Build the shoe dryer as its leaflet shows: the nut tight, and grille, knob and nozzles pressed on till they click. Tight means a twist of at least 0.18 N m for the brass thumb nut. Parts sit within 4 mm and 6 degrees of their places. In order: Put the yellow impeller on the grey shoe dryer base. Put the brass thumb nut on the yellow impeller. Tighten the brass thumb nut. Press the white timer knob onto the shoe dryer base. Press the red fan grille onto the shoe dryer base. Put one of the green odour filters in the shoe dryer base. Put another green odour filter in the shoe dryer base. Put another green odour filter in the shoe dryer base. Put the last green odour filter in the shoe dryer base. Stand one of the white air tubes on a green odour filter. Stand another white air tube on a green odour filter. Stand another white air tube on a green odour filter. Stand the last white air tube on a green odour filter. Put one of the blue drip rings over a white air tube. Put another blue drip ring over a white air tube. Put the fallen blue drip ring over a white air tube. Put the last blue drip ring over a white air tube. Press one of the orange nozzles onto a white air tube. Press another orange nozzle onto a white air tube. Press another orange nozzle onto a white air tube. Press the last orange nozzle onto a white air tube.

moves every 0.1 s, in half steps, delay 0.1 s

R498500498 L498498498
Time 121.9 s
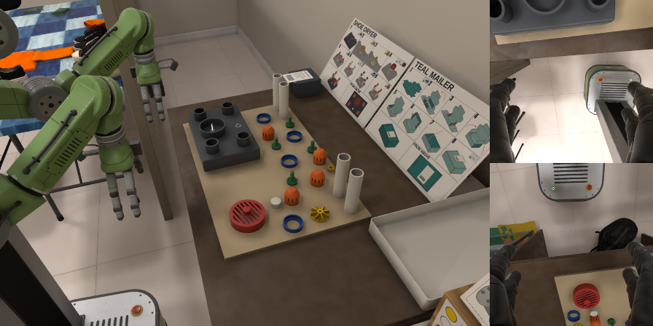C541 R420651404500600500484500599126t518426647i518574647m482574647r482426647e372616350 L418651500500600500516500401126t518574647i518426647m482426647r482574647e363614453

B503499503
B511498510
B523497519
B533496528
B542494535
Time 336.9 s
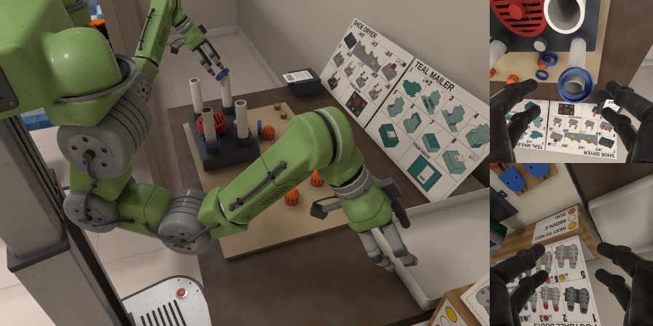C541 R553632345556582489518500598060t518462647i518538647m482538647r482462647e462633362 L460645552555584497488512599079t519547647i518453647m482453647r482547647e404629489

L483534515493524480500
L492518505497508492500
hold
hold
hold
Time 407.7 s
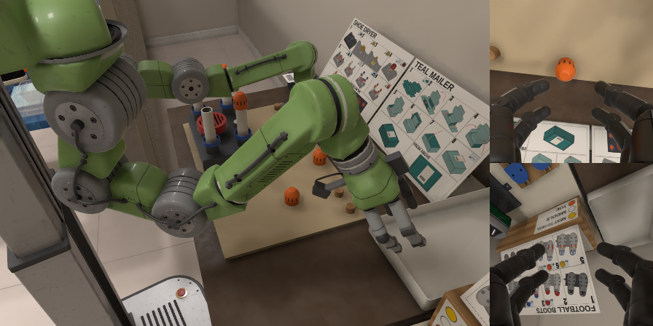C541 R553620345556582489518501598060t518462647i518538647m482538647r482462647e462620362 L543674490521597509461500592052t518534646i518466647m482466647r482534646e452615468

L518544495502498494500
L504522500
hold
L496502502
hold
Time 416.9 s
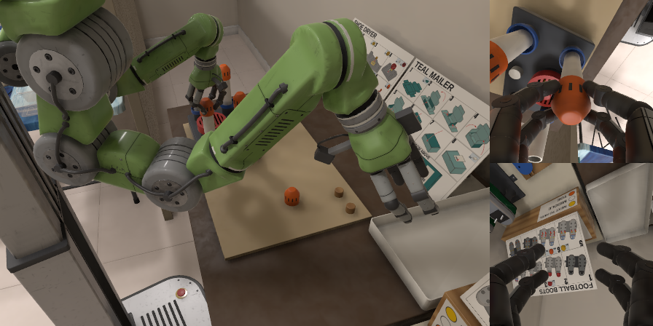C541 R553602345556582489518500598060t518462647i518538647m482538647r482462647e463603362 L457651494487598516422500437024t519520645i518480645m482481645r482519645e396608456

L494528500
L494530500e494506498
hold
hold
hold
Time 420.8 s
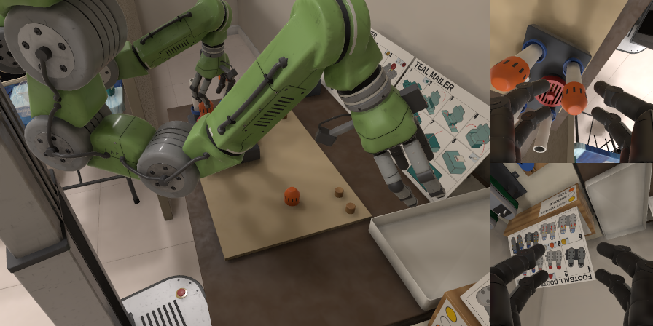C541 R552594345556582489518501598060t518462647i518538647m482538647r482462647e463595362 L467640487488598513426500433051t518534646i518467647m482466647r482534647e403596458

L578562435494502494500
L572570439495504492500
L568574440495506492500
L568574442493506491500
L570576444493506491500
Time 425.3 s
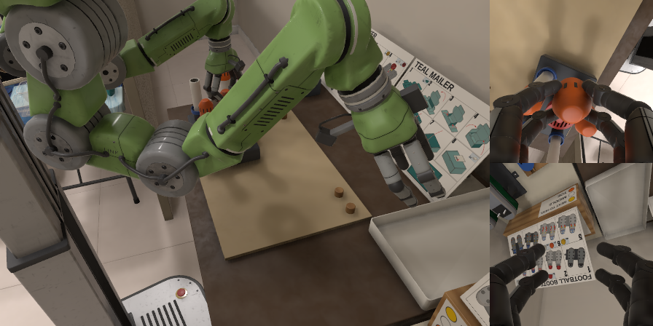C541 R553594345556582489518500598060t518462647i518538647m482538647r482462647e462595362 L473637488501600500422501437022t520519645i518481645m482481645r482521645e404597459

L431470606
L437480612
L440488614i501539477m501539478r501459476
L442496616i501539477m501539478r501459476
L444502617i501539477m501539478r501459476
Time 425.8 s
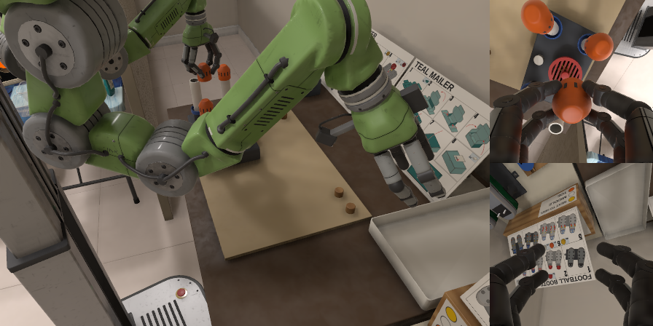C541 R553594345556582489518500598060t518462647i518538647m482538647r482462647e462594362 L455630516500600499423500437022t520519645i518481645m482481645r482521645e403594466

L447510613i501539477m501539478r501459476
Re500502500 L451516601i501539477m501539478r501459476e507498553
L463522572i501539477m501539478r501459476e502498536
L477524543i502539477m502539478r502459476e501508520
L489514517i502539477m502539478r502459476
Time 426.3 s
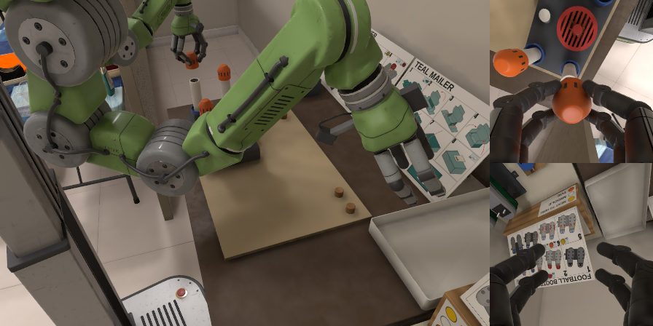C541 R553594346556582489518501598060t518462647i518538647m482538647r482462647e462595362 L443634544500600499423499437022t520519645i518481645m482481645r482521645e406593480

L496502504i502539477m502539478r502459476
Li502539477m502539478r502459476
Lt498473486i502539477m502539478r502459476
R498500500 Li502539477m502539478r502459476
R498510500e502510500 L498508500i502539477m502539478r502459476e500510500
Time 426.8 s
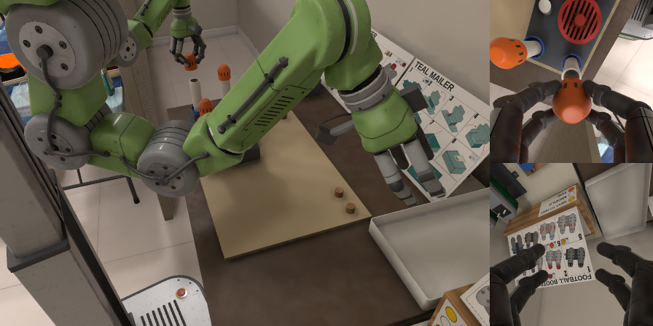C541 R553594345556582489518500598060t518462647i518538647m482538647r482462647e462595362 L441636546500600500423500437022t519519645i518481645m482481645r482521645e405595481

R498524500e502526500 L498524500i502539477m502539478r502459476e500526500
R498534498e502536500 L498534500i502539477m502539478r502459476e500536500
R498532498e502534500 L498530500i502539477m502539478r502459476e500532500
R498520498e500522500 L498518498i502539477m502539478r502459476e500520500
L498506498i502539477m502539478r502459476
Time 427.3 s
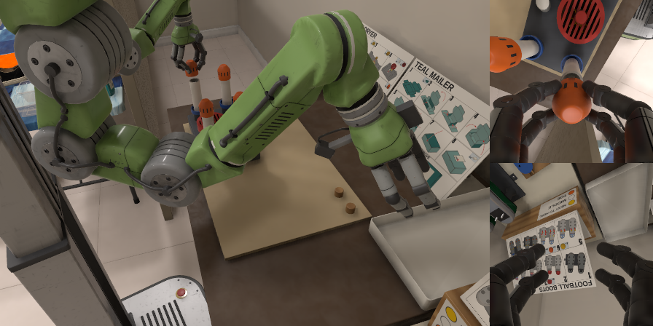C541 R553600346556582489518501598060t518462647i518538647m482538647r482462647e462602362 L441643546500600500423500437022t519519645i518481645m482481645r482521645e405601481

Li502539477m502539478r502459476
Li502539477m502539478r502459476
Li502539477m502539478r502459476
Li502539477m502539478r502459476
L507504492508500505500i502539477m502539478r502459476
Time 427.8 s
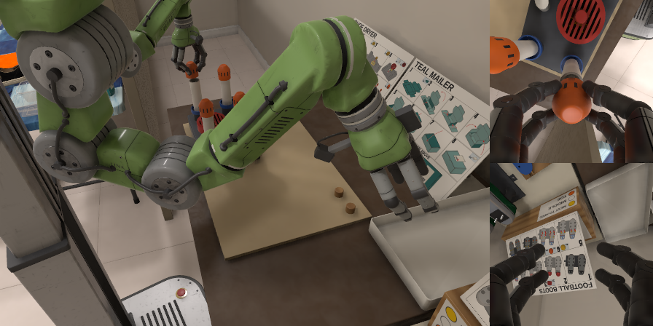C541 R553601345556582489518501598060t518462647i518538647m482538647r482462647e462602362 L441644546500600500423500437022t519519645i518481645m482481645r482521645e405602481

L515514479519500513500i502539477m502539478r502459476
L516516477519500515500i502539477m502539478r502459476
L507512486511500509500i502539477m502539478r502459476
L498510498i502539477m502539478r502459476
L491508507502500500500i502539477m502539478r502459476
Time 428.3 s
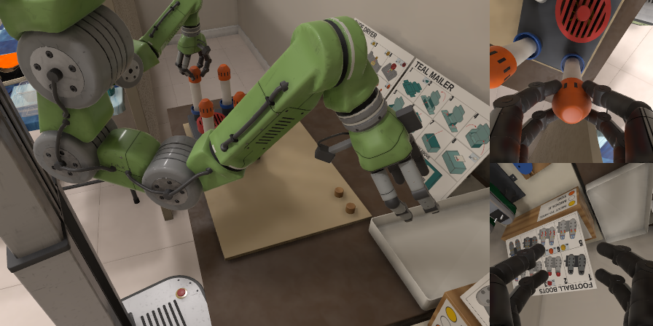C541 R553601345556582489518501598060t518462647i518538647m482538647r482462647e462602362 L444647543491599512423501437022t519519645i518481645m482481645r482521645e406607476

L489506509498500498500i502539477m502539478r502459476
L492506505494500496500i502539477m502539478r502459476
L496506504491500491500i502539477m502539478r502459476
L496508502485500487500i503539477m503539478r502459476
L496508500485500489500i503539477m503539478r503459476
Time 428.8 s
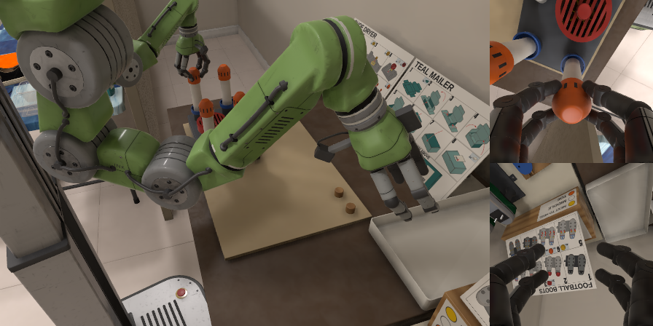C541 R553601345556582489518501598060t518462647i518538647m482538647r482462647e462602362 L443649545496600507423501437022t519519645i518481645m482481645r482520645e406607477

L498506500492500493500i503539477m503539478r503460477
Li503539477m503539478r503460477
Li503539477m503539478r503460477
Li503539477m503539478r503459477
L498506498i503539477m503539478r503459477
L496516498i503539477m503539478r503459477
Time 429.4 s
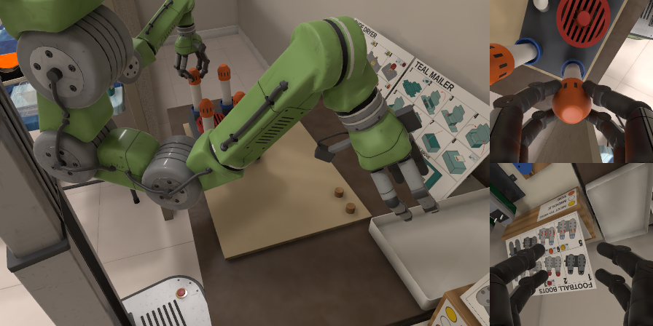C541 R553601346556582489518501598060t518462647i518538647m482538647r482462647e462602362 L443650545500600502423501437022t519519645i518481645m482481645r482520645e405606479

L496524498i503539477m503539478r503460477
L498530498i503539477m503539478r503460477
L498534498i503539477m503539478r503460477
L498532500
hold
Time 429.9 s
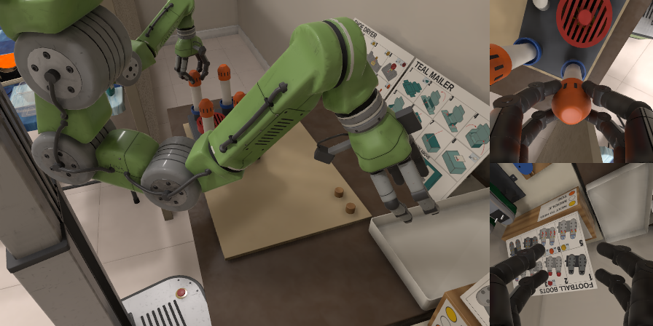C541 R552601345556582489518500598060t518462647i518538647m482538647r482462647e462602362 L443652545500600503423502437022t519519644i518481645m482481645r482520645e405607479

L496534498
hold
hold
L498516498t500480491i500531485m500531485r500469485
L498502498t500493498i500512497m500512497r500488497
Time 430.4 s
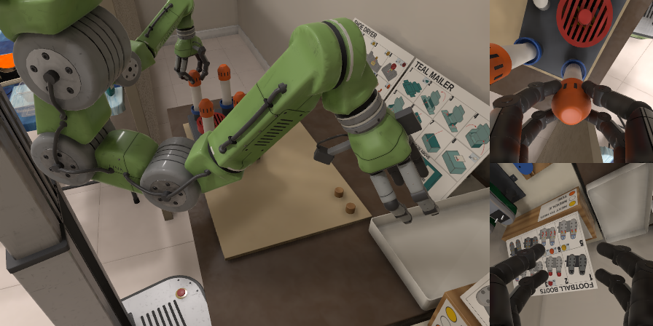C541 R552601345556582489518500598060t518462647i518538647m482538647r482462647e462602362 L442652545501600503423502437022t519519644i518481645m482481645r482520645e405607479

L500500500498500502500t500501500i500500501m500500501r500500501
L498500500t499501500i500499500m500499500r500501500
Lt499501499i500499499m500498499
Lt499501499i500499499m500498499r500501499
Lt500505500i500493500m500493500r500505500
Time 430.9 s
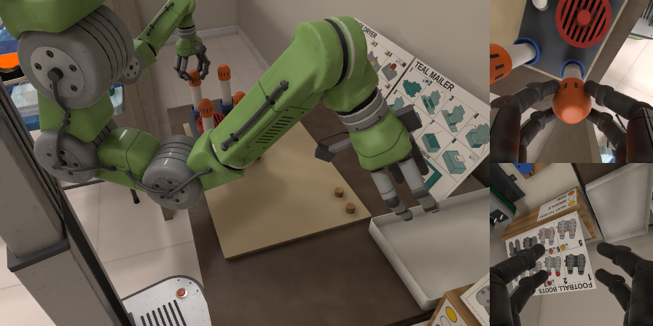C541 R553601346556582489518501598060t518462647i518538647m482538647r482462647e462602362 L443651545500600502423501437027t519522645i518479645m482478645r482523645e405606479

Lt500511502i500488501m500489501r500509501
Lt500510502i500489501m500490501r500509501
Lt500505501i500494501m500495501r500505501
hold
hold
Li500501500
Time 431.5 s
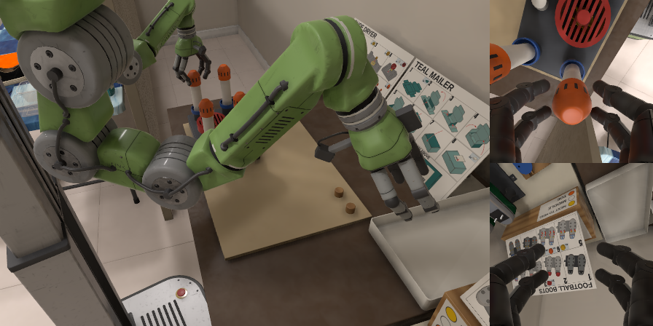C541 R553601345556582489518501598060t518462647i518538647m482538647r482462647e462602362 L442651545500600501423501437049t519532646i518467647m482467646r482533647e405606479

hold
L498490498t500506500i500495500m500494500r500506500
L498472500t500511500i500490500m500490500r500510500
L500444500
L500412502
L509404515
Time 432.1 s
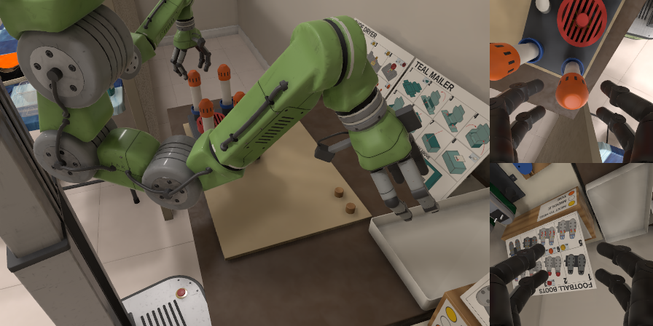C541 R553601346556582489518501598060t518462647i518538647m482538647r482462647e462602362 L443643545500600502423501437067t519542646i518459647m482459647r482541647e405603479

L524418534
L529446540r500501500
L524476534e526480536
L513496519e515498521
L504500506500500500500e506502506
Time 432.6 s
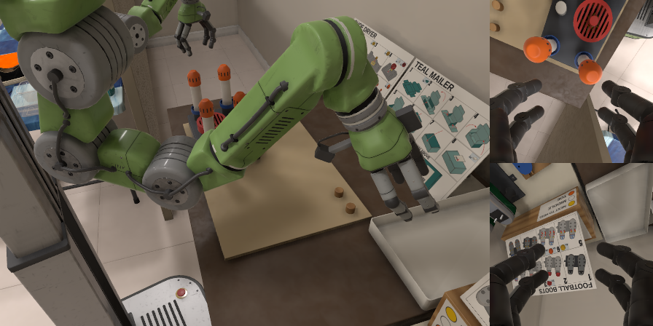C541 R553602346556582489518501598060t518462647i518538647m482538647r482462647e462603362 L449628553499600501423500437069t519543646i518458647m482458646r482543647e411589489

Le502502500
hold
hold
hold
hold
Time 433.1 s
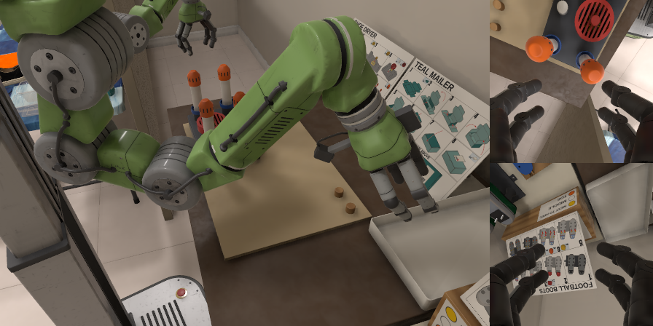C541 R552601345556582489518500598060t518462647i518538647m482538647r482462647e462603362 L449628553499600501423500437069t519543646i518458647m482458646r482543647e412589490

L500500500
hold
L498500498
hold
hold
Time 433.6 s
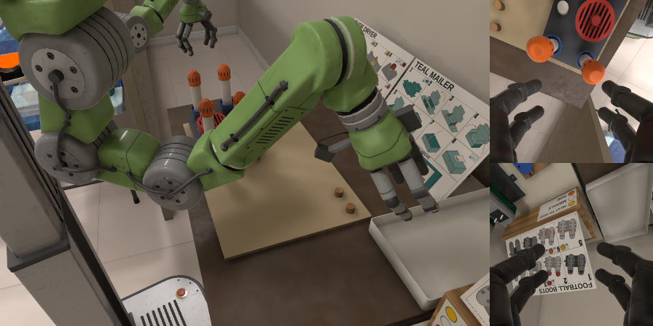C541 R553601346556582489518501598060t518462647i518538647m482538647r482462647e463603362 L449628553499600501423500437069t519543646i518458647m482458646r482543647e412590490

hold
hold
hold
hold
hold
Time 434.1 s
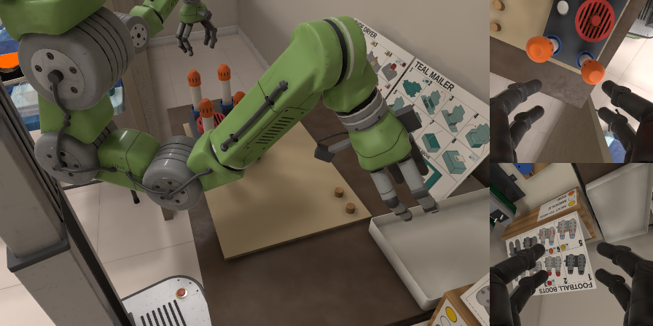C541 R553601346556582489518501598060t518462647i518538647m482538647r482462647e463603362 L449628553499600501423500437069t519543646i518458647m482458646r482543647e412590490

done
